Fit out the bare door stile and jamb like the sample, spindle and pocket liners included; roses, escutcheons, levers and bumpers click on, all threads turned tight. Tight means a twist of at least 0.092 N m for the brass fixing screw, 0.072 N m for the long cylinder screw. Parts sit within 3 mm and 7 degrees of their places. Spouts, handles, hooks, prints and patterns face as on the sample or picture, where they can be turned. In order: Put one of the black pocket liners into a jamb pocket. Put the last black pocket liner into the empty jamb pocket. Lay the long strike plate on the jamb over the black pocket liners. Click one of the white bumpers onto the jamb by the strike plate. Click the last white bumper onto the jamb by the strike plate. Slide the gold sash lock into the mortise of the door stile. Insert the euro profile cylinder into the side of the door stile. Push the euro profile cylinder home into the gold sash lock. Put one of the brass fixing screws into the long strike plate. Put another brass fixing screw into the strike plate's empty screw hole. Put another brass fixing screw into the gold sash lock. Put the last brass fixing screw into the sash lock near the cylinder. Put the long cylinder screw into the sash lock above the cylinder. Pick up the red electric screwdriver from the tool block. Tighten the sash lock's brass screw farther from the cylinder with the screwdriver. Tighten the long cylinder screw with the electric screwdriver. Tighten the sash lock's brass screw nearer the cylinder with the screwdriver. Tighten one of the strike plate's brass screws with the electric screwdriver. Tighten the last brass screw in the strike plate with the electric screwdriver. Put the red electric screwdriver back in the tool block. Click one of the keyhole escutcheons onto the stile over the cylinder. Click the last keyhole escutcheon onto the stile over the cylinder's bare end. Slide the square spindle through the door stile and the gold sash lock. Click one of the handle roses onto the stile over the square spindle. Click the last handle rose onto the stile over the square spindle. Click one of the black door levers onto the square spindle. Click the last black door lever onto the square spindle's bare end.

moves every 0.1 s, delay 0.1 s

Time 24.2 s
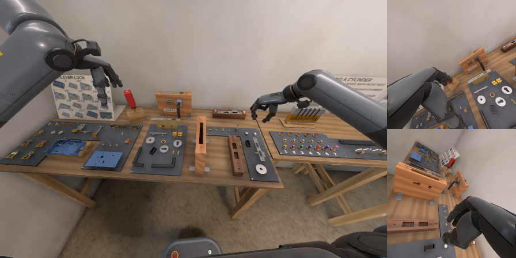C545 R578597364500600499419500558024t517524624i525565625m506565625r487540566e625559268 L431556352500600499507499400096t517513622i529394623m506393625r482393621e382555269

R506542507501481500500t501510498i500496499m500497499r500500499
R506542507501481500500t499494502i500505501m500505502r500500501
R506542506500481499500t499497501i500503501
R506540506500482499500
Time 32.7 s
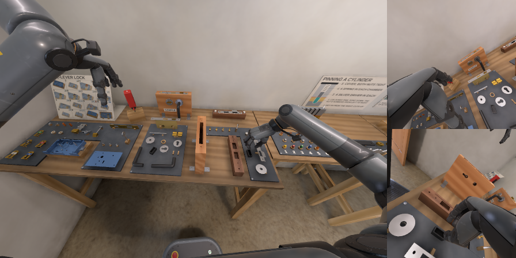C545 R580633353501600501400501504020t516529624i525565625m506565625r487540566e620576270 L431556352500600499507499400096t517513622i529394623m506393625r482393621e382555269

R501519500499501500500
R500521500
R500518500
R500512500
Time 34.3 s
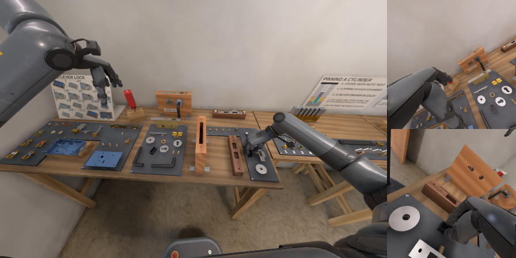C545 R580644353501600500400501505008t517533624i524558625m506559625r487540566e618580271 L431556352500600499507499400096t517513622i529394623m506393625r482393621e382555269

Rt501509498m500495499
Rt501509498i500496499m500494498r500500497
Rt501510497r500500497
hold
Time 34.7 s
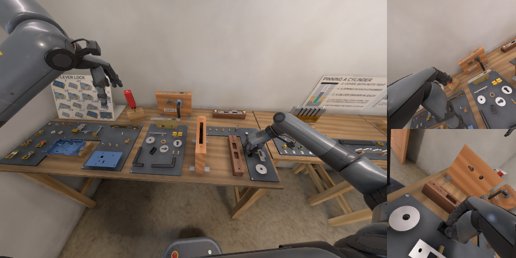C545 R580644353501600500400501505003t517537623i524556624m506558625r487540563e618580271 L431556352500600499507499400096t517513622i529394623m506393625r482393621e382555269

Ri500497499r500500497
hold
hold
R500496500r500501498
R500490500
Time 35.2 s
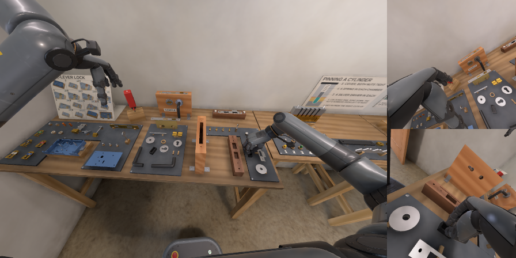C545 R580644353501600500400501505003t517537623i524555624m506558625r487540559e618580271 L431556352500600499507499400096t517513622i529394623m506393625r482393621e382555269

R500486500
R499484499r500501499
R494479498
R486476496
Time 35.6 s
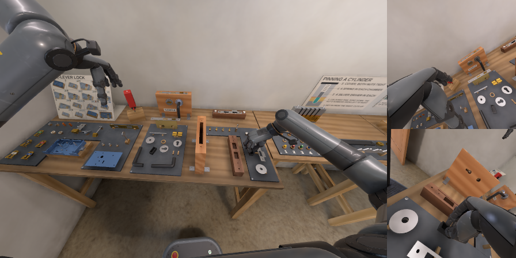C545 R580639353501600500400501505003t517537623i524555624m506558625r487541558e619577270 L431556352500600499507499400096t517513622i529394623m506393625r482393621e382555269

R472477491500501501500
R461481487
R458489485500501500500
R464496488e500499500
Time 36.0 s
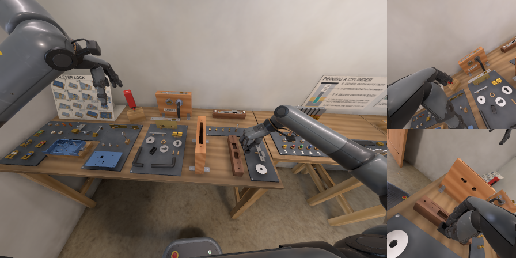C545 R569630350500600500400500506003t517537623i524555624m506558625r487542557e621575269 L431556352500600499507499400096t517513622i529394623m506393625r482393621e382555269

R478504493
R491509498
R498509499
R500505500
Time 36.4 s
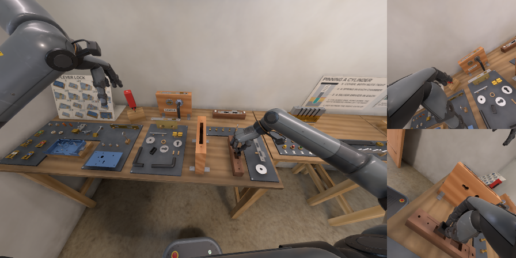C545 R559630346501600500400501507003t517537623i524555624m506558625r487542557e621576269 L431556352500600499507499400096t517513622i529394623m506393625r482393621e382555269

hold
R500501500
hold
hold
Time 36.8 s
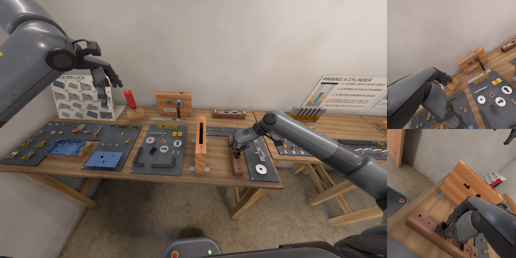C545 R559633346500600500400500507003t517537623i524555624m506558625r487542557e621576269 L431556352500600499507499400096t517513622i529394623m506393625r482393621e382555269

hold
R500500500499500499500
R499501500497500497500
R497502501495500495500
R497503502494500493500
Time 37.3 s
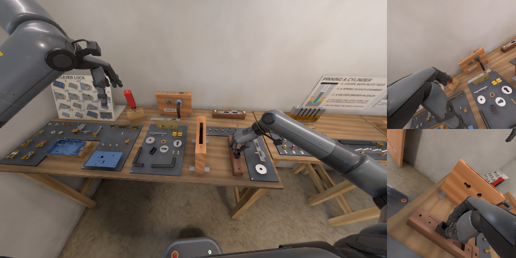C545 R559633346503600497400504506003t517537623i524555624m506558625r487542557e620576270 L431556352500600499507499400096t517513622i529394623m506393625r482393621e382555269

R497504502494499492500
R497504502494499493500
R498503501496499495500
R498501501498500497500
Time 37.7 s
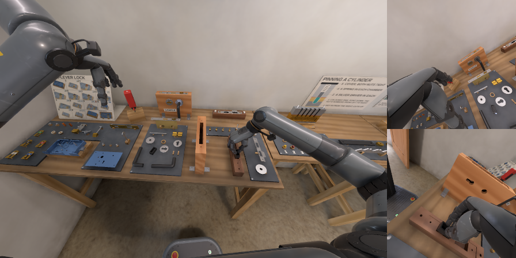C545 R558635347513598488401514505003t517537623i524555624m506558625r487542557e617577276 L431556352500600499507499400096t517513622i529394623m506393625r482393621e382555269

R499500500499500498500
R500500500499500499500
hold
hold
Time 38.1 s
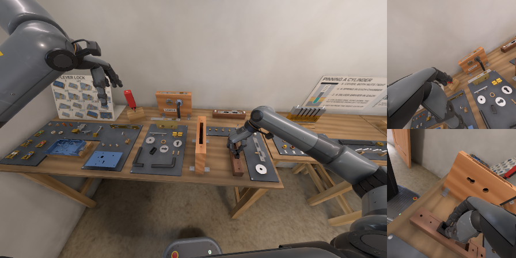C545 R558635347516598486402517504003t517537623i524555624m506558625r487542557e615577278 L431556352500600499507499400096t517513622i529394623m506393625r482393621e382555269

R500501500
R500503500
R500504500
R499503502500500501500
R500501502501500505500
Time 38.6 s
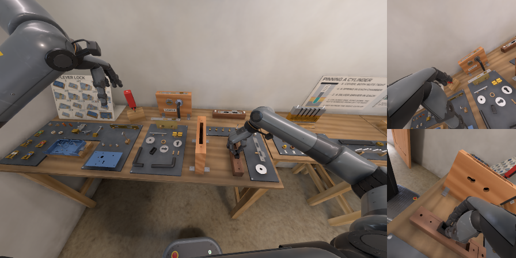C545 R558636347516598487401517505003t517537623i524555624m506558625r487542557e615578278 L431556352500600499507499400096t517513622i529394623m506393625r482393621e382555269

R503500501502501510500
R505501499504502512500
R505502497506502511500
R503503496508501507500i500497499m500498499r500501499
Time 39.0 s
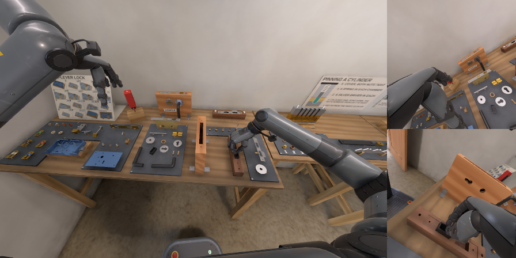C545 R558636348504599489400505506000t517542622i524554624m506554623r487542557e617579275 L431556352500600499507499400096t517513622i529394623m506393625r482393621e382555269

R501503496509500503500t499494502i500502501m500503502r500500501
R500502497t499499502i500498501m500498502r500498510
Ri500497501
Rt500501501i500497500m500499500
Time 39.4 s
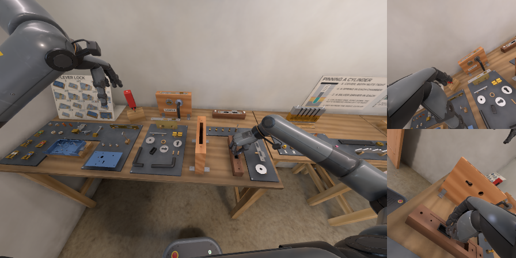C545 R559638347497600500400497507000t517540623i524555625m506554624r487541559e620579269 L431556352500600499507499400096t517513622i529394623m506393625r482393621e382555269

Rt501499499i500500499
Rt501497500i500504500m500504500
Rt500493500i501508500m500508500
Rt500491500i501509500m500509500
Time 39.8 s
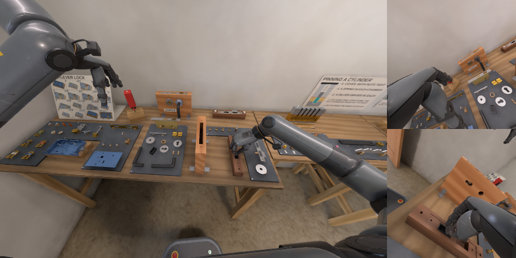C545 R559638346498600500400498507000t517540623i524553625m506553624r487540567e620579268 L431556352500600499507499400096t517513622i529394623m506393625r482393621e382555269

Rm500507500
hold
hold
hold
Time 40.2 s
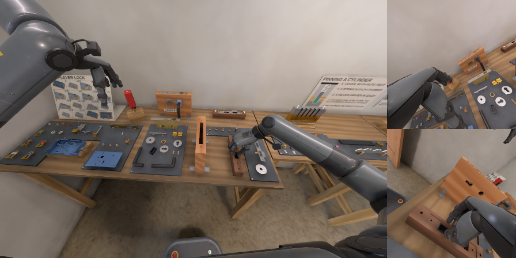C545 R559638346498600500400498507015t517531623i525563624m506562625r487540567e620579268 L431556352500600499507499400096t517513622i529394623m506393625r482393621e382555269

R500497500
R500490500
R500485500
R500484500
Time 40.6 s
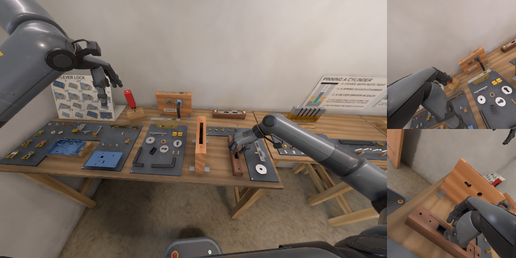C545 R559636347498600500400498507016t517531623i525563624m506563625r487540567e620578268 L431556352500600499507499400096t517513622i529394623m506393625r482393621e382555269

R500487500
R500492500
R500496500
R500498500
